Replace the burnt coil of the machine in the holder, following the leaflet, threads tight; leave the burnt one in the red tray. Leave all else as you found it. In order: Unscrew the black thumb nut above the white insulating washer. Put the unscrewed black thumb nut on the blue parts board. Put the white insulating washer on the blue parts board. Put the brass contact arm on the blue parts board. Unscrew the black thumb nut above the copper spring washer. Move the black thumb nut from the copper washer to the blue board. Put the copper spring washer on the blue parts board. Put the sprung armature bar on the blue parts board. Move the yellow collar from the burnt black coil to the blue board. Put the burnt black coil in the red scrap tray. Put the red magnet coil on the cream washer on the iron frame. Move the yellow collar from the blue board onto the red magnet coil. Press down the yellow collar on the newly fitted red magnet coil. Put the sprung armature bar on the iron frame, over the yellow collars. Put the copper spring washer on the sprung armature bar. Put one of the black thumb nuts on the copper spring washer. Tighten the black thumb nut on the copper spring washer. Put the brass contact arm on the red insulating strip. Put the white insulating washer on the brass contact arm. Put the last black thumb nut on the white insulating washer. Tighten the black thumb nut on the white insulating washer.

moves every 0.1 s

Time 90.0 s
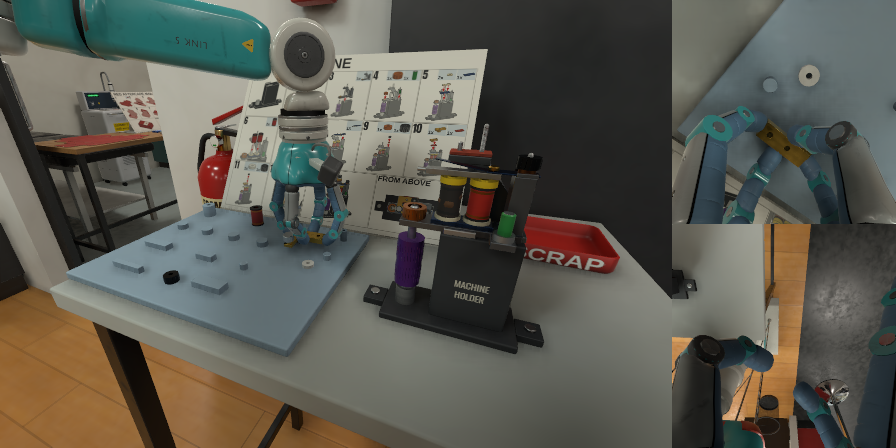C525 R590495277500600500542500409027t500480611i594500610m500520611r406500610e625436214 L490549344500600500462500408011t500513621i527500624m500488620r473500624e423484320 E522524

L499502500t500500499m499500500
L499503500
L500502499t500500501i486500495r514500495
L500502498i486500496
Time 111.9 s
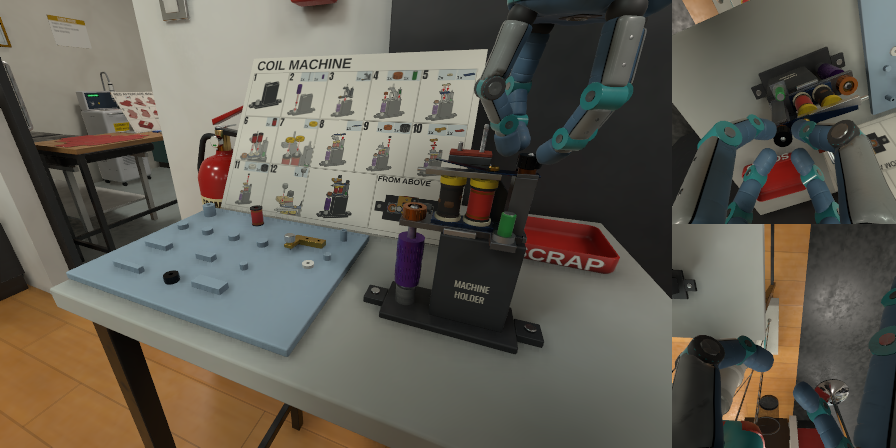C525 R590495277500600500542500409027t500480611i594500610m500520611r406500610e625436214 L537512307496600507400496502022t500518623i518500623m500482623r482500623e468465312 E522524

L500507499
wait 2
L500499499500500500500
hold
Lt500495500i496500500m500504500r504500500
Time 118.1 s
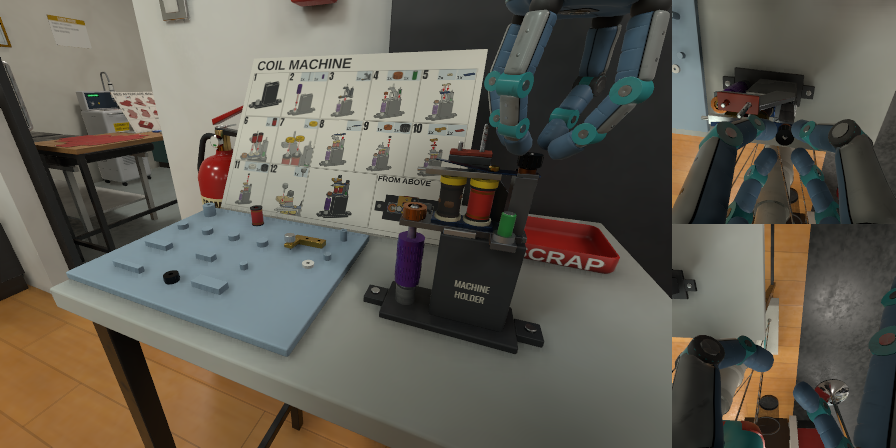C525 R590495277500600500542500409027t500480611i594500610m500520611r406500610e625436214 L537511307496600507588500547021t500518623i517500623m500483623r482500623e468461312 E522524

L500499499498553503500
L499498499498553503500
L499498499498553504500
L500499500498553504500
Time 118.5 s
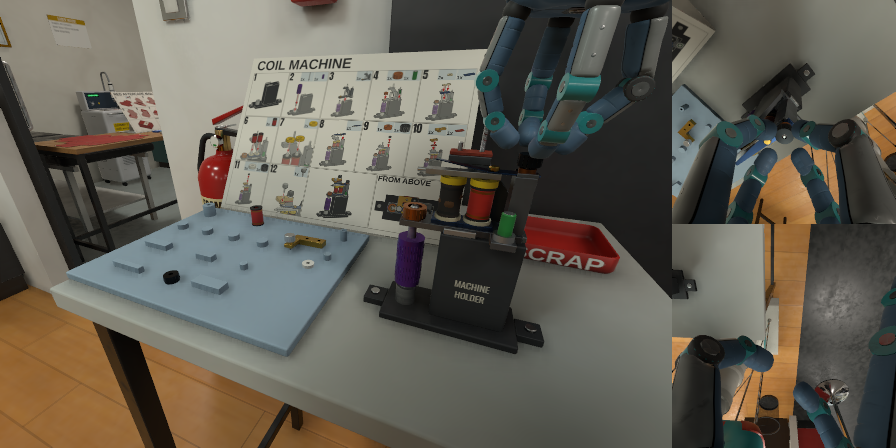C525 R590495277500600500542500409027t500480611i594500610m500520611r406500610e625436214 L537511307495600507595506470021t500518623i517500623m500483623r482500623e468462312 E522524

L500499499498553503500
L499498499498553503500
L499498499498553503500
L500499499498553503500
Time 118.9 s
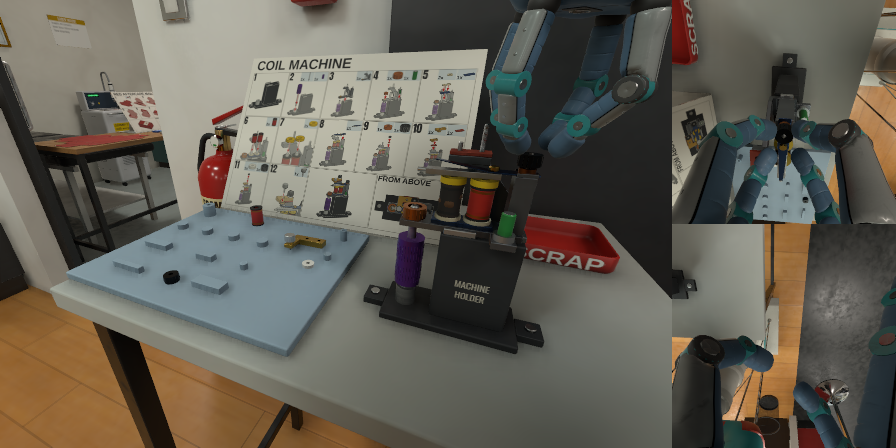C525 R590495277500600500542500409027t500480611i594500610m500520611r406500610e625436214 L537511307496600508534508406021t500518623i517500623m500483623r482500623e468463312 E522524

L500499499498553504500
L500499499498553504500
L500499500497553504500
L499498500497553503500
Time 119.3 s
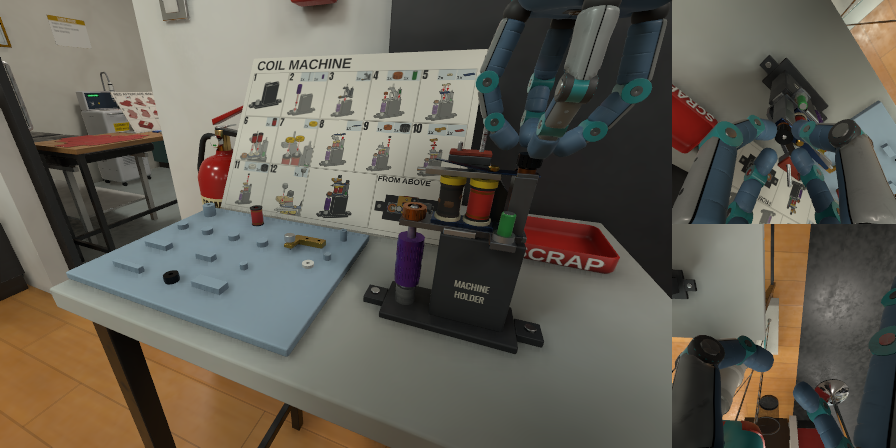C525 R590495277500600500542500409027t500480611i594500610m500520611r406500610e625436214 L537511307495600507456504410021t500518623i517500623m500483623r482500623e469464312 E522524

L499498499498553503500
L500499499498553503500
L500499498498554504500
L500500499498554504500
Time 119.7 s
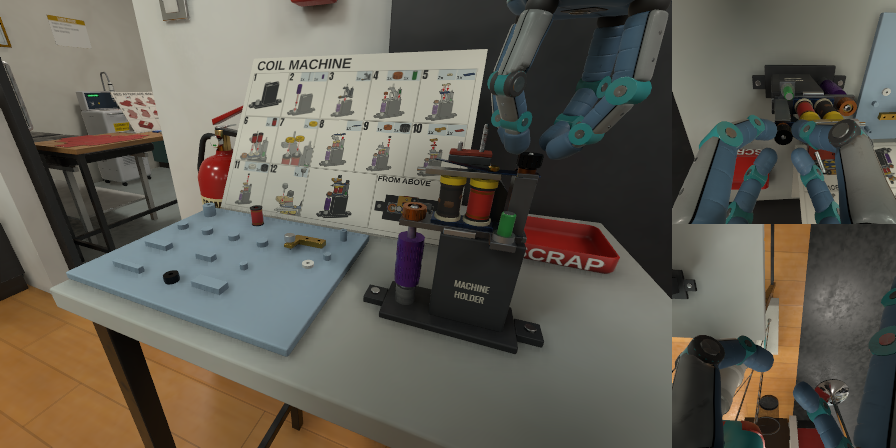C525 R590495277500600500542500409027t500480611i594500610m500520611r406500610e625436214 L537511307495600508405498469021t500518623i517500623m500483623r482500623e468465312 E522524

L500502499498549503500
L499505499499531502500
L499507499
L500504499
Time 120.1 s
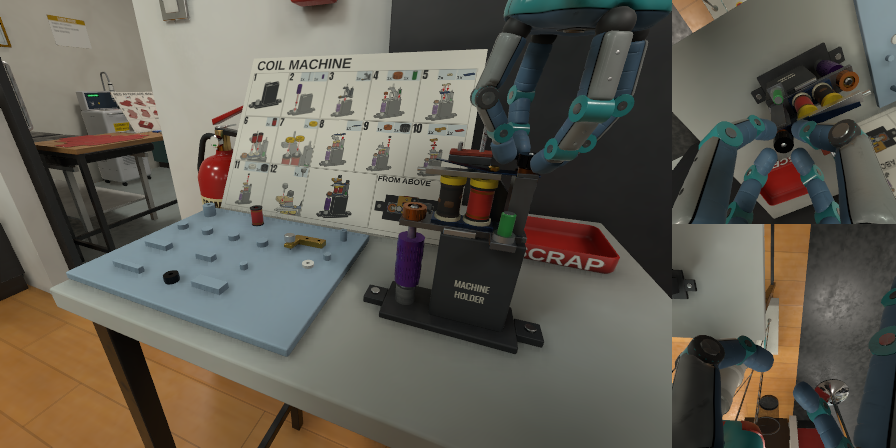C525 R590495277500600500542500409027t500480611i594500610m500520611r406500610e625436214 L537514307495600508400495506021t500518623i517500623m500483623r482500623e468467313 E522524

hold
hold
hold
L499499499500497500500t500495500i495500500m500504500r505500500
L500499499500493499500
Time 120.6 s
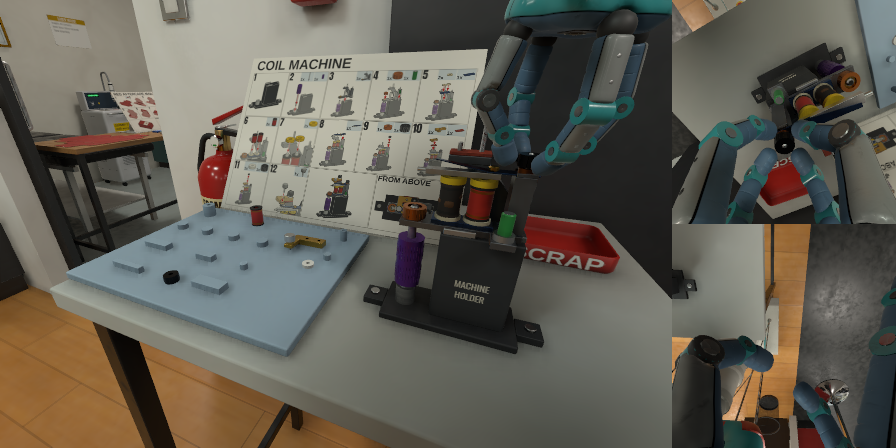C525 R590495277500600500542500409027t500480611i594500610m500520611r406500610e625436214 L537514307495600508400495504020t500517623i517500623m500483623r483500623e469467313 E522524

L500499499500488499500i495500500m500505500r505500500
L499498499501480499500t500499499i498500499m500502499r503500499
L499498499502466498500t500496498i494500497m500506497r507500496
L500499499502453497500t500493496i490500494m500510494r511500493
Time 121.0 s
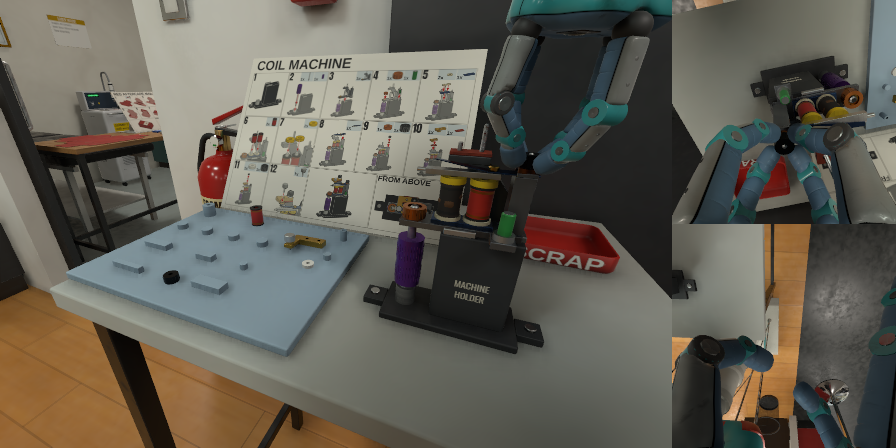C525 R590495277500600500542500409027t500480611i594500610m500520611r406500610e625436214 L537514307495600507402497480014t500514623i513500623m500486623r486500624e468467313 E522524

L500499499502448496500i490500494r511500494
L500498499502446496500t500494497i490500495
L499498499503446497500t500493497i489500495m500510495r512500494
L499498499503446497500t500493496i488500494m500512494r513500493
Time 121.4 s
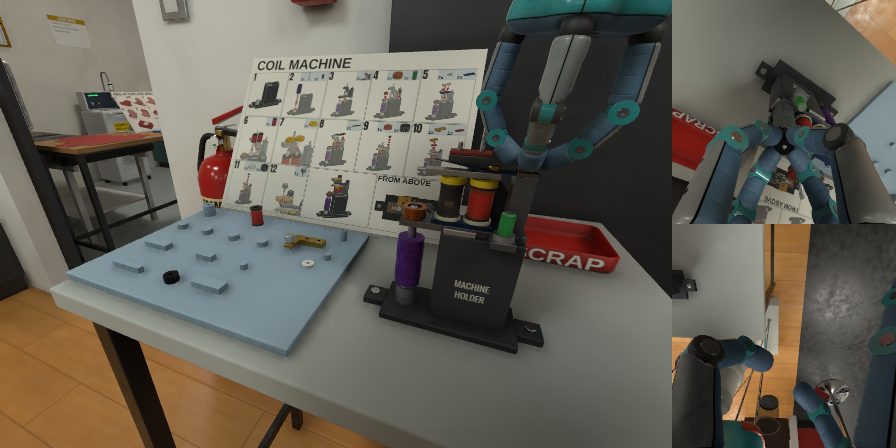C525 R590495277500600500542500409027t500480611i594500610m500520611r406500610e625436214 L537514307495600507454504412010t500512622i512500622m500488622r488500622e468466312 E522524

L500498499502446496500e501501500
L499498499502447496500t500493496i488500493
L499498499503446496500
L500498499503446497500
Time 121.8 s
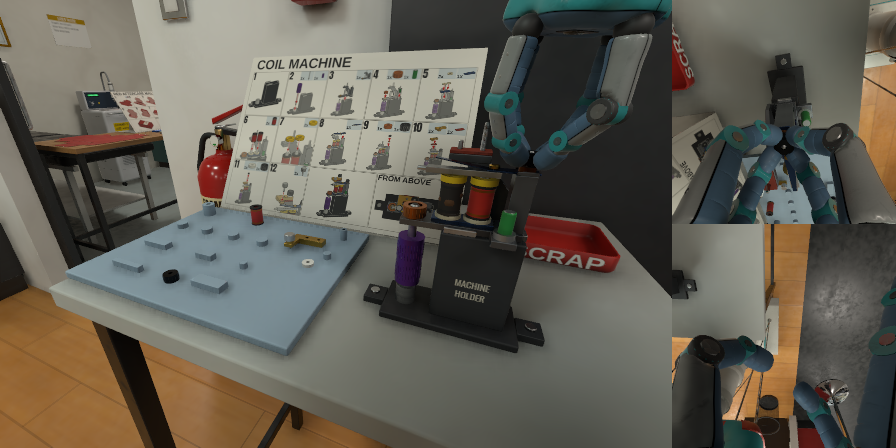C525 R590494277500600500542500409027t500480611i594500610m500520611r406500610e625436214 L537514307496600507533509406010t500512622i511500622m500488622r488500622e468466312 E522524

L499497499502447497500
L499497499502446496500
L500498499503446496500
L500498499503446496500
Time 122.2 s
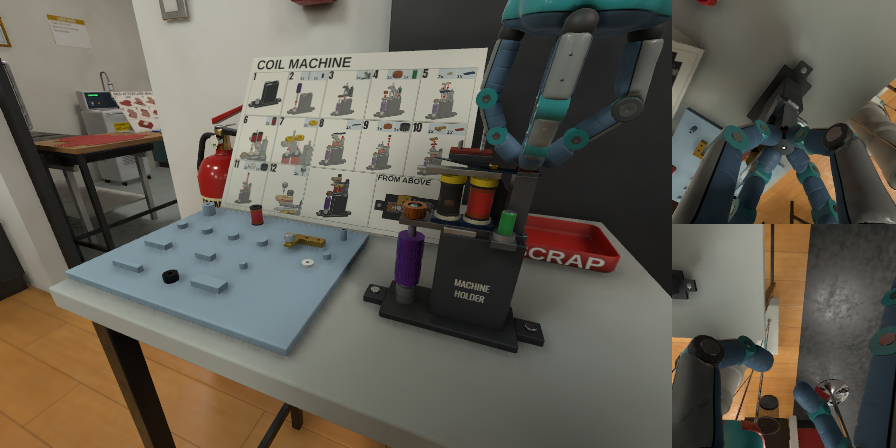C525 R590494277500600500542500409027t500480611i594500610m500520611r406500610e625436214 L537514307496600507591507459010t500512622i512500622m500488622r488500622e468465312 E522524

L500497499503446497500e500502500
L500497499502446497500
L500498499502446496500
L500498498503446496500
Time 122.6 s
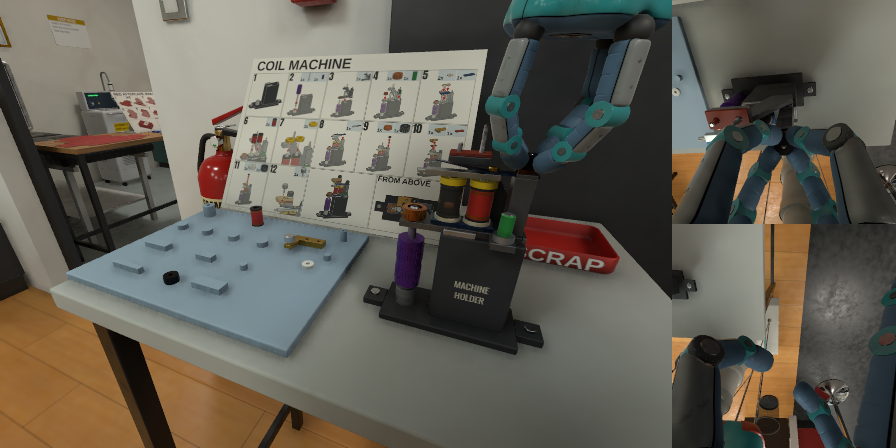C525 R590495277500600500542500409027t500480611i594500610m500520611r406500610e625436214 L537514307495600507596502529010t500512621i512500622m500488622r488500622e468465312 E522524

L500497498503446497500
L500498499502447497500
L500498499502447497500i487500492r511500494
L500497499503446497500
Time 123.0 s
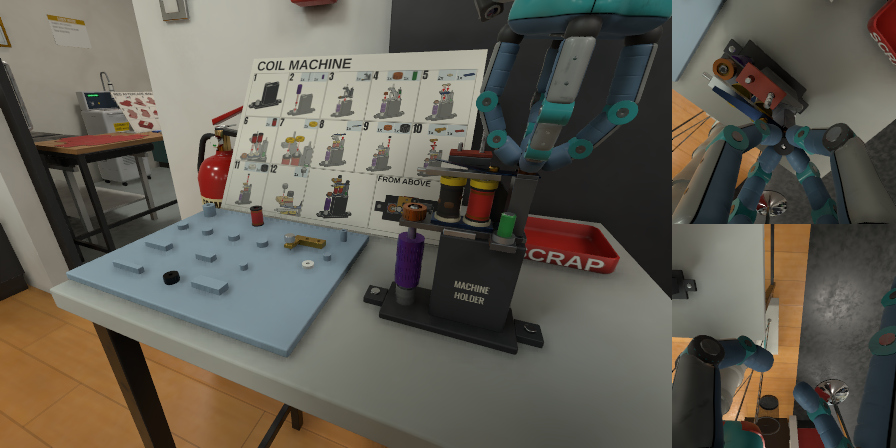C525 R590495277500600500542500409027t500480611i594500610m500520611r406500610e625436214 L537514307496600507545496589010t500512622i512500622m500488622r488500622e468464312 E522524

L500497499503446497500
L500498499503446496500
L500498499503446496500
L500497499502446497500
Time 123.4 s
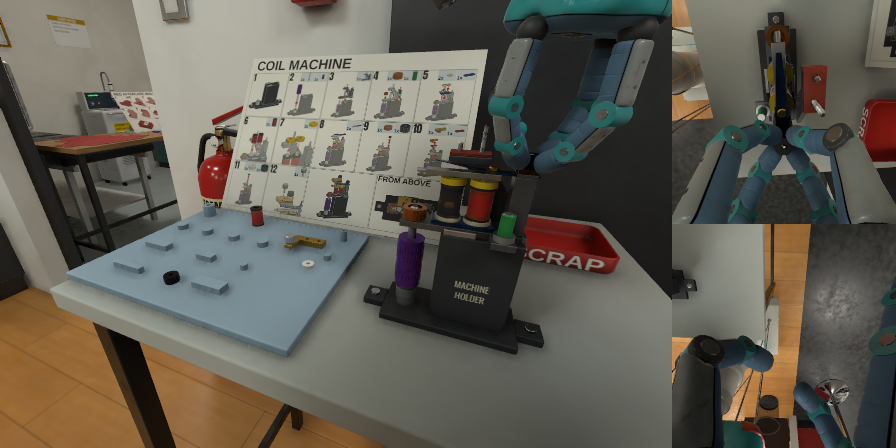C525 R590495277500600500542500409027t500480611i594500610m500520611r406500610e625436214 L537514307496600508457491590010t500512622i512500622m500488622r488500622e468463312 E522524

L500497499502446497500
L500497499503449497500
L500497499502468498500
hold
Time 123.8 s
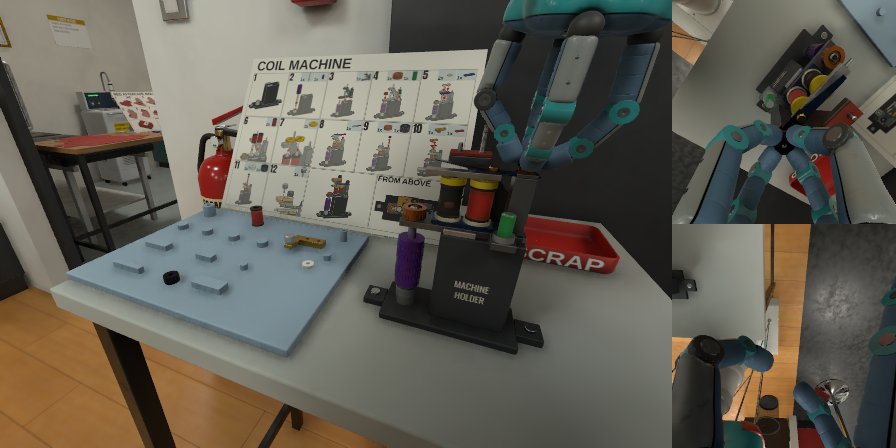C525 R590495277500600500542500409027t500480611i594500610m500520611r406500610e625436214 L537514307495600507410492543010t500512622i511500622m500488622r488500622e468461312 E522524

hold
hold
L500498499500501500500t500496498i494500497m500506497r506500498
L500498499500502500500t500499500i499500500m500501500r501500500
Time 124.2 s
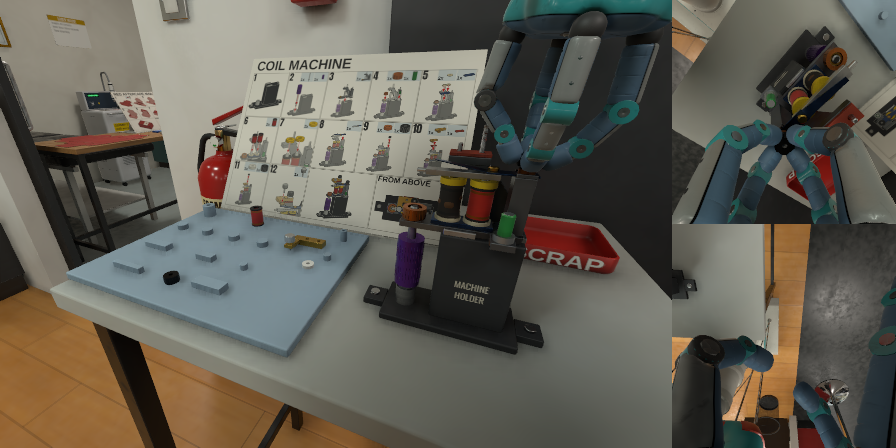C525 R590495277500600500542500409027t500480611i594500610m500520611r406500610e625436214 L537514307495600507410493542011t500513622i512500622m500488622r487500623e468461312 E522524

L500497499500503500500t500501500i501500500m500498500r499500500
L499497499500505500500t500503500i503500500m500497500r497500500
L499495499500507500500r498500499
L499494499500509501500
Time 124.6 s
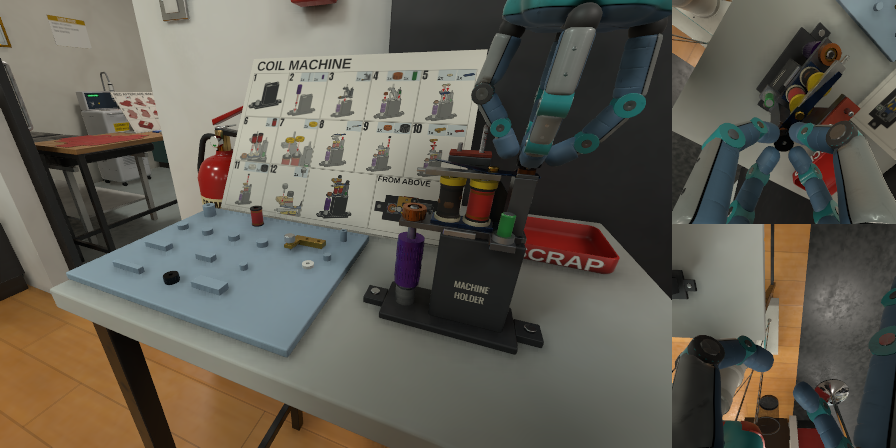C525 R590495277500600500542500409027t500480611i594500610m500520611r406500610e625436214 L537513307496600508414493550016t500515622i515500622m500486622r485500622e468461312 E522524

L500493499499514501500m500499500r499500500
L500493499499521501500t500501501i502500501m500498501r498500501
L499494499498534501500t500502501i502500501m500497501r498500501
L499497499496547502500i502500501r498500501
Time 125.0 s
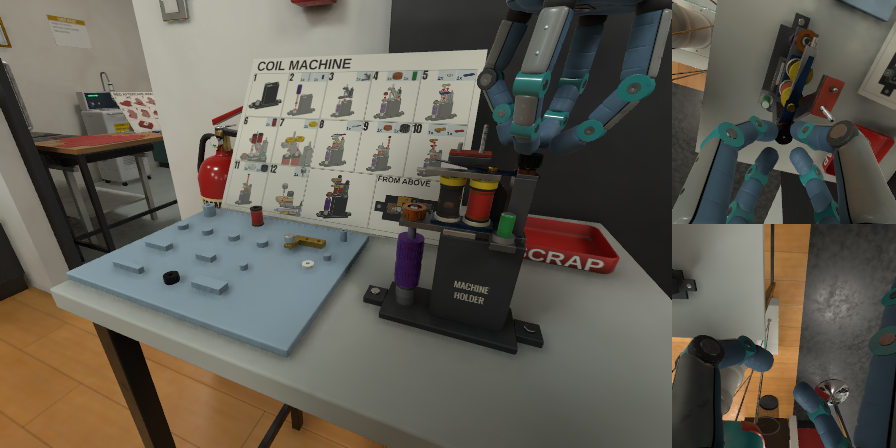C525 R590495277500600500542500409027t500480611i594500610m500520611r406500610e625436214 L537511307497600506441493581020t500517623i516500623m500484623r484500623e468460312 E522524

L499499500496554502500i502500500
L500499500496555501500
L500498499497554500500i501500500r499500500
L499499499497554499500
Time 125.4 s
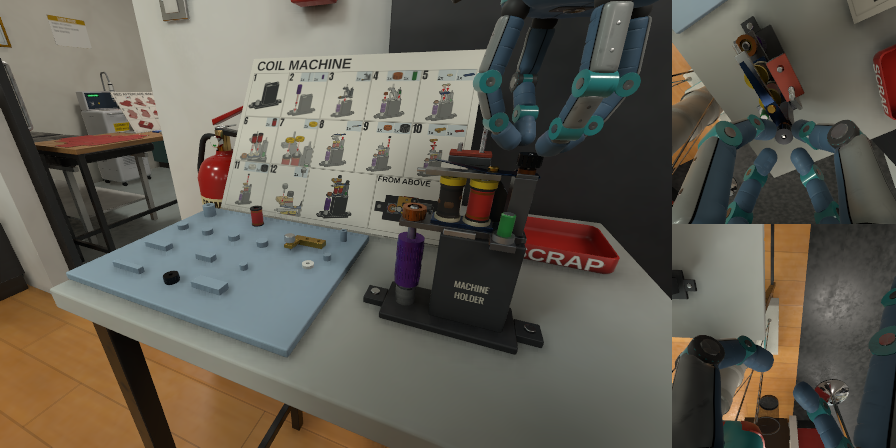C525 R590495277500600500542500409027t500480611i594500610m500520611r406500610e625436214 L537511307498600503520498598021t500518623i518500623m500483623r483500623e467463313 E522524

L499499499497555499500
L500498500497556499500
L500498500498555499500
L499499499500555499500
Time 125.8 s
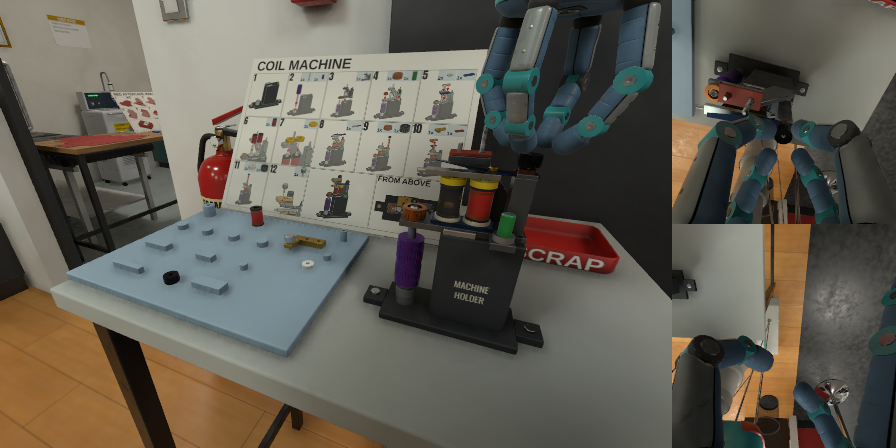C525 R590495277500600500542500409027t500480611i594500610m500520611r406500610e625436214 L537511307500600500586500552021t500518623i518500623m500482623r482500623e466465314 E522524

L499499499500555499500
L499498499500555499500
L500498499500554499500
L500499499500555499500
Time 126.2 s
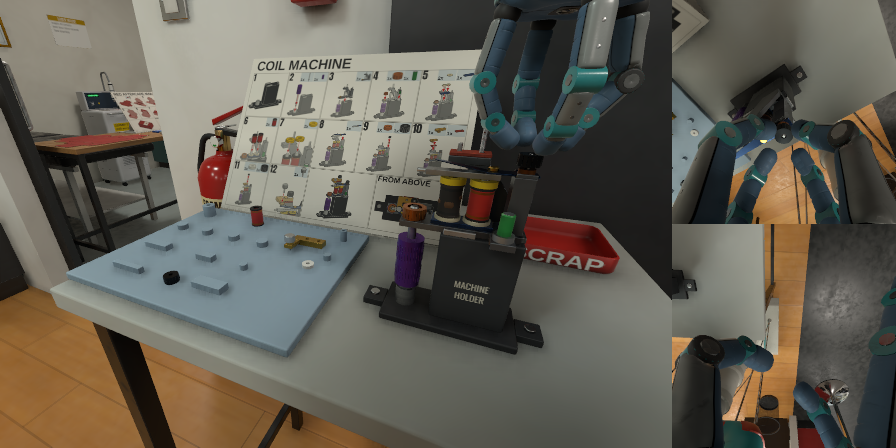C525 R590495277500600500542500409027t500480611i594500610m500520611r406500610e625436214 L537511307500600500598500482021t500518623i518500623m500482623r482500623e466466314 E522524

L500499499500555499500
L500499499501554499500
L500499499501555499500
L499499499500555500500
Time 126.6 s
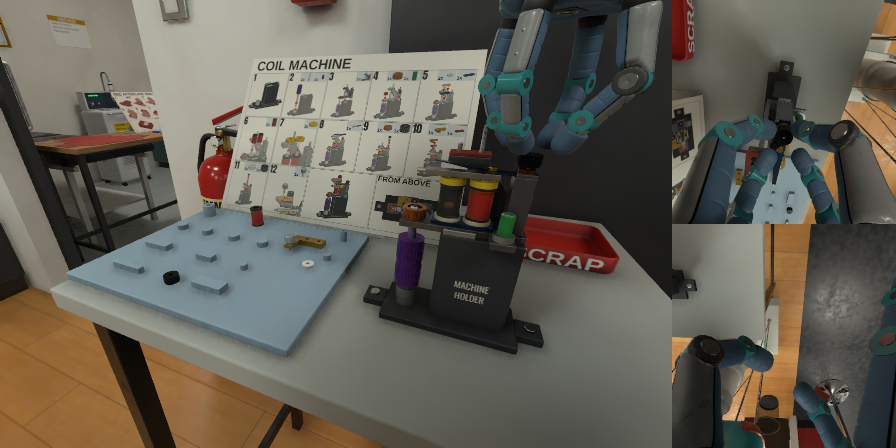C525 R590495277500600500542500409027t500480611i594500610m500520611r406500610e625436214 L537511307500600500543500410021t500518623i518500623m500482623r482500623e466467314 E522524

L499498499500555500500
L500498499500554499500
L500500499500554499500
L500502499500552499500
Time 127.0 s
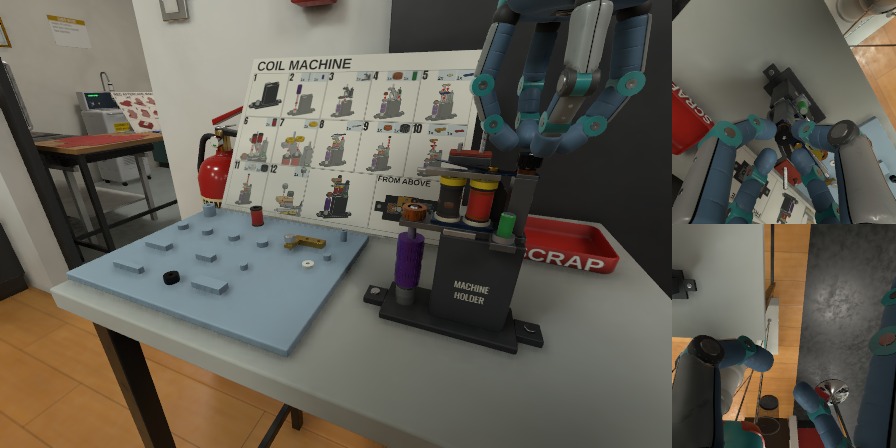C525 R590495277500600500542500409027t500480611i594500610m500520611r406500610e625436214 L537511307500600500474500404021t500518623i518500623m500482623r482500623e466468314 E522524

L500505499500533500500
L499507499
L499504499
hold
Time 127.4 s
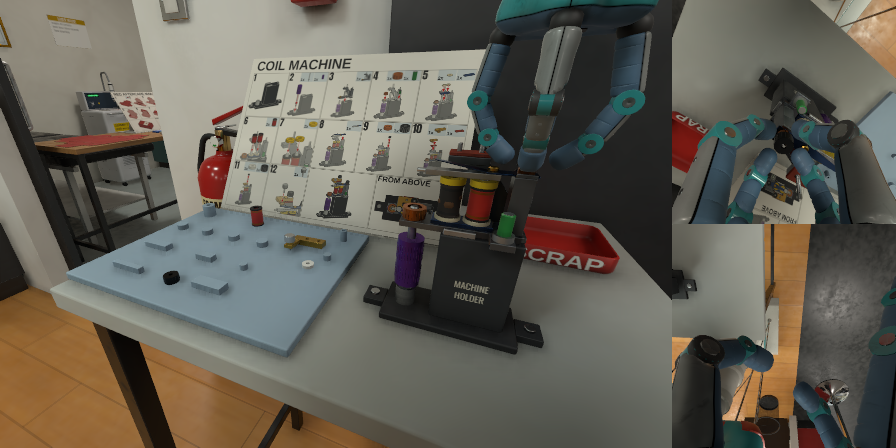C525 R590495277500600500542500409027t500480611i594500610m500520611r406500610e625436214 L537514307500600499447499415021t500518623i518500623m500482623r482500623e466470314 E522524

hold
L500499499500497500500t500495500i495500500m500505500r505500500
L500499499500493500500
L499499499500487500500t500494500i495500500r505500500
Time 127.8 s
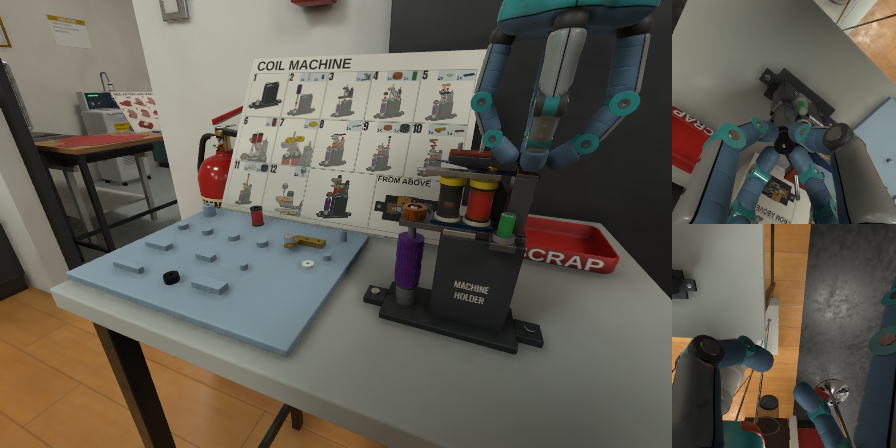C525 R590495277500600500542500409027t500480611i594500610m500520611r406500610e625436214 L537514307500600499454499411014t500514623i514500623m500486623r485500623e466470314 E522524

L499498499501480500500t500497499i497500499m500503499r504500499
L500498499501467500500t500495497i493500496m500508496r508500496
L500499499500456500500t500493496i490500494m500511494r510500494
L500499499499451500500m500510495
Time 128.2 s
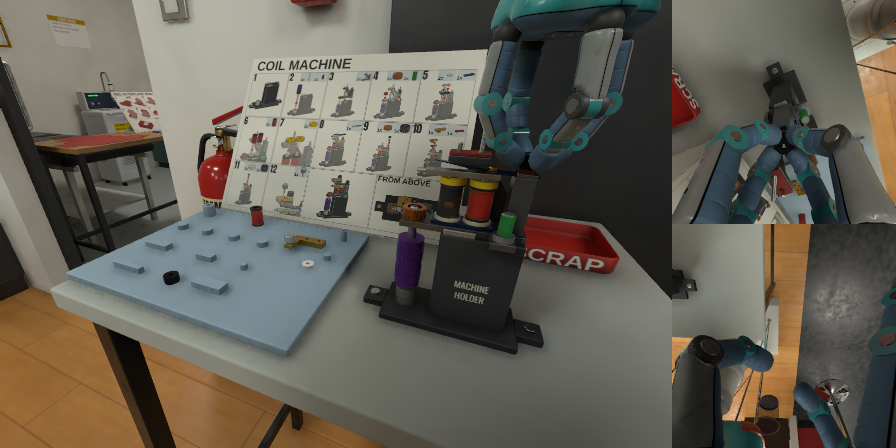C525 R590495277500600500542500409027t500480611i594500610m500520611r406500610e625436214 L537514307500600500497500400011t500512623i512500622m500487622r488500623e466470314 E522524

L500498499500450501500t500494497i492500496e500503500
L500498499500449501500
L500498499500448500500t500494496i491500496m500510495r510500495
L500498500500449500500t500493496i490500495m500512494r511500494
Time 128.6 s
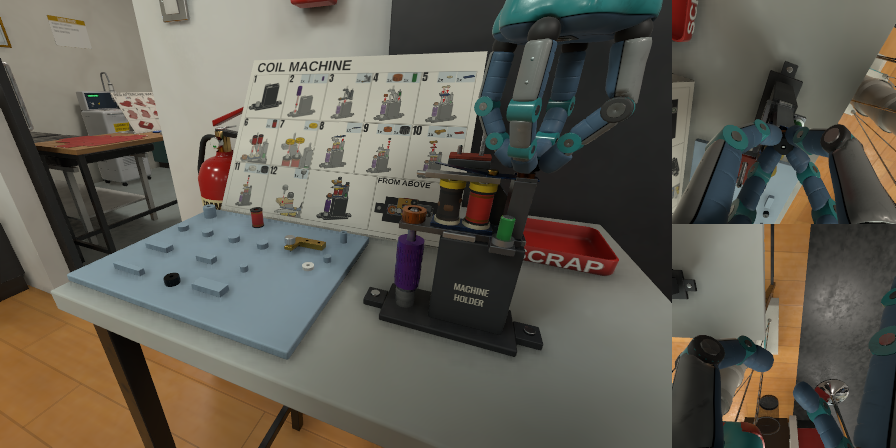C525 R590495277500600500542500409027t500480611i594500610m500520611r406500610e625437214 L537515307500600500574500433010t500511622i512500622m500487622r488500622e466471314 E522524

L500498500500449501500t500492496i488500494m500513493r512500494
L500498499500449501500t500492496
L500498499500449500500
L499498499500449500500r512500493
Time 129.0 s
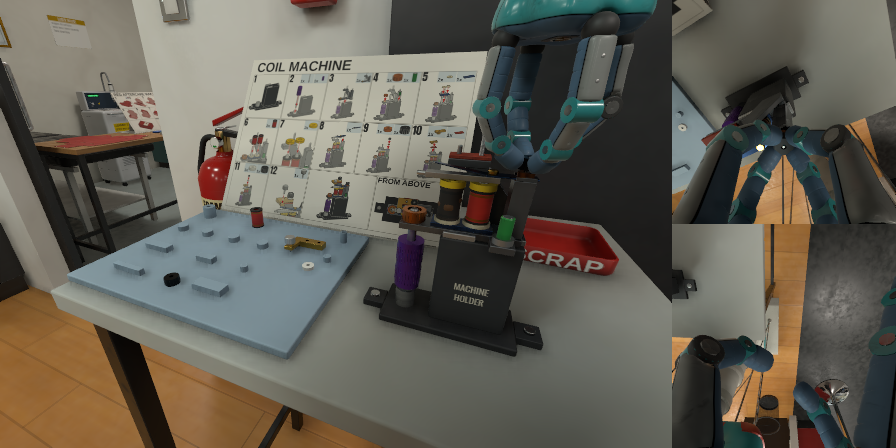C525 R590495277500600500542500409027t500480611i594500610m500520611r406500610e625437214 L537515307501600500600499503010t500511622i511500622m500488622r488500622e466470314 E522524

L499498499500449501500
L500498499500449501500
L500498499500449501500
L499498499500449500500
